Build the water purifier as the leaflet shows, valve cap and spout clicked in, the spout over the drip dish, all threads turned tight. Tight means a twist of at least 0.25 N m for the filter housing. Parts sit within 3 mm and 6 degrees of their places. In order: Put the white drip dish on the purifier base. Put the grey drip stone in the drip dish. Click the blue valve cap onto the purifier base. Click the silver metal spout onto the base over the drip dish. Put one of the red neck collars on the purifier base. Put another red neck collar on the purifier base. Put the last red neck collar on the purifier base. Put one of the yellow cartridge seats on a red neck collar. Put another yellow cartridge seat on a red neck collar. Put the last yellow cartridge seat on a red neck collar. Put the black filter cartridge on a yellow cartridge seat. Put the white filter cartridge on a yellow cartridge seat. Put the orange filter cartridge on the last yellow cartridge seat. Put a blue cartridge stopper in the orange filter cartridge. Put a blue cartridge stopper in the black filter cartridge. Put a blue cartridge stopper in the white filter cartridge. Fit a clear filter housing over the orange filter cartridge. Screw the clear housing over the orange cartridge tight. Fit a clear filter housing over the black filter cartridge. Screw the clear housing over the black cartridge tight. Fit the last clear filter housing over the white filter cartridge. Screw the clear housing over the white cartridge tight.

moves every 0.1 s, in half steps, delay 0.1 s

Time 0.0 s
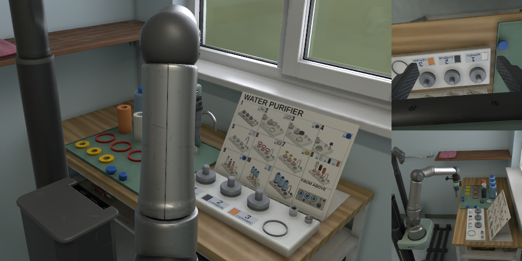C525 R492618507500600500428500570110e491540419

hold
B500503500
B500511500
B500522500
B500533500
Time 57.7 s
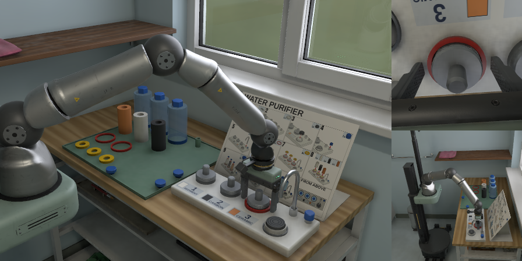C525 R550683517501600500427501569094e482567502

R498470501
R489444505
R476426511
R451432524500498500500
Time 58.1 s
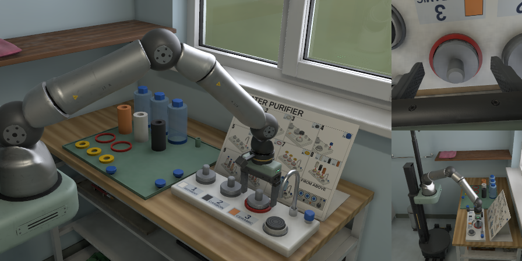C525 R549674518501600500427501569094e477558502

R427450535
R413468542500498500500
R408484543500498500497
R407496544499496503500
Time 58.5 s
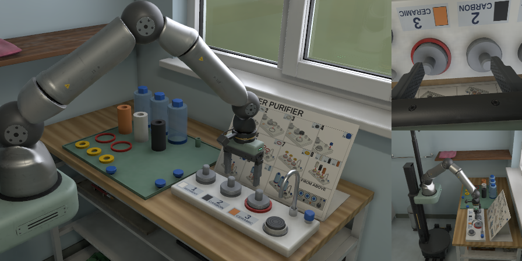C525 R535665524501600500426501568094e469547504

R408502546
R408508546500498500500
R408510546500498500500
R407510549
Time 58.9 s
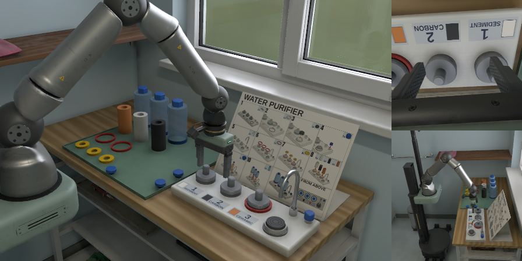C525 R514665534501600500425501566091e459538510

R411512551501498502500
R413512554501496502500
R414510558
R417510563498498501500
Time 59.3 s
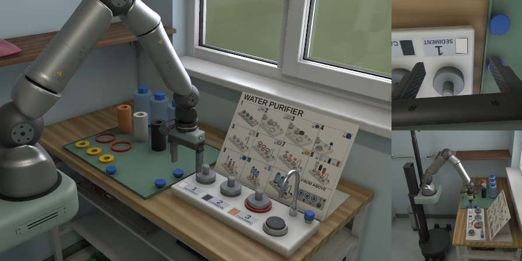C525 R491668547501600500424500564091e448534519

R420512564500496500500
R422512567
R426510572500498500500
R429512577498498501500
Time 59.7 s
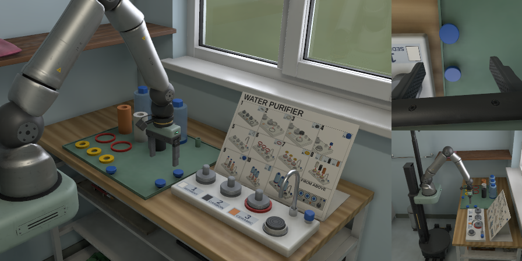C525 R473670561501600500422501563091e439534530

R435512578501498502500
R436512580501496502500
R438512583
R443512587500498500500
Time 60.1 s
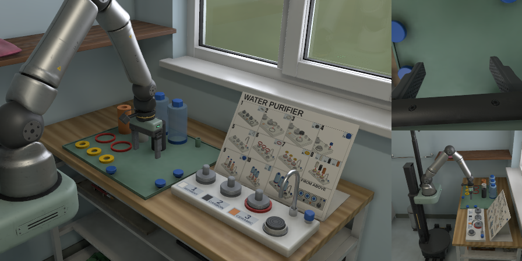C525 R458673579500600500421500561091e431538541

R445510586500498500500
R445510586500496500500e459528550
R446514588e460532549
R446518588501498502500e465538545
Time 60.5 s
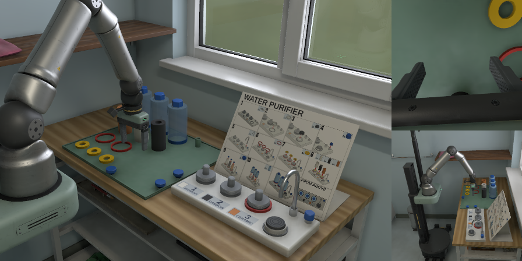C525 R446675598500600499420501560091e422544552

R448520584501498502500e469542543
R455524572e474542540
R464528558e480540535
R479526536e488530525
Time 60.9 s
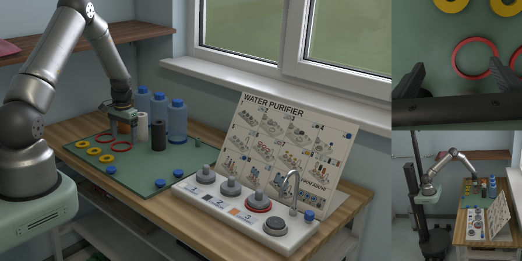C525 R436680614500600499419500559091e417552559

R490522517e496520515
R496512505e501508504
hold
hold
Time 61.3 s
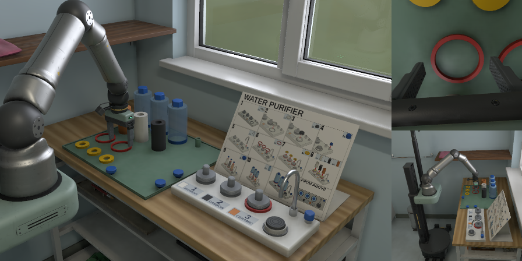C525 R432684619500600500419500559091e415557563

R501512502
R501522502
R500524500
R500518500
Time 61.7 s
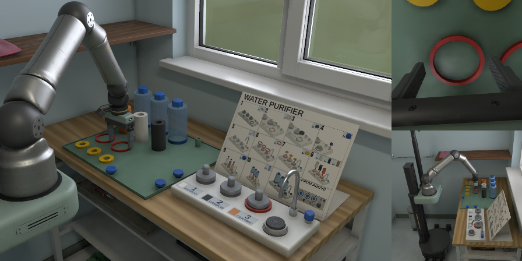C525 R432687619500600500419500559091e416559564

R500512500
hold
hold
R501500502500498500486
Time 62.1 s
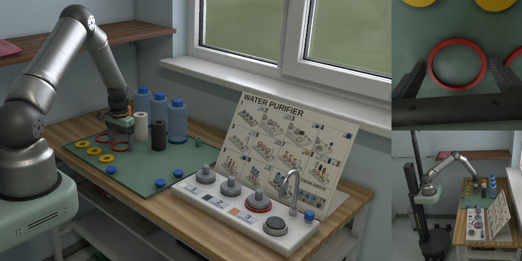C525 R432689619500600500419500559091e416560565

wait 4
R500500500500500500496
hold
hold
R501484497
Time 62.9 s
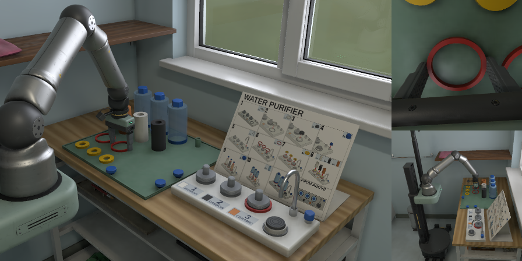C525 R432690619500600500419500558080e416560565

R507468493
R532460473500502500500
R557460449
R571464437500502500500
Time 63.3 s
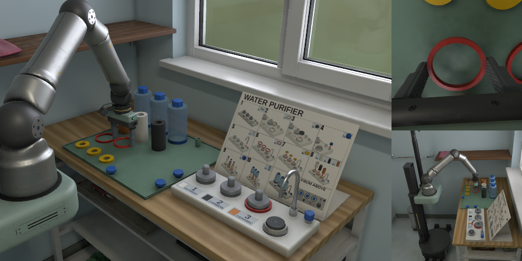C525 R437683615500600500419500559080e417556561

R578472433500504500500
R581478430
R581480428499504498500
R581482428
